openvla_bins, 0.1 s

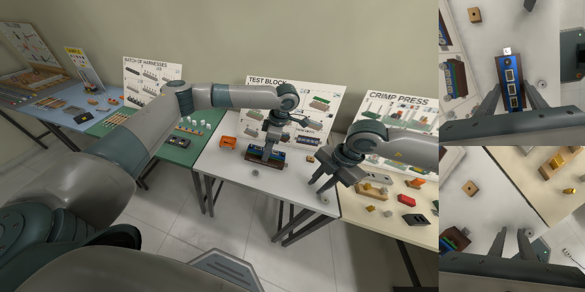R 369 154 557, 0 69 73, 34 68 -65, 30. L 207 28 647, 0 69 72, -36 68 -64, 63. Camera 1319, 0 -69 -73

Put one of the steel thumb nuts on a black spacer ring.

130 128 122 128 128 128 105 128 128 128 128 128 128 125
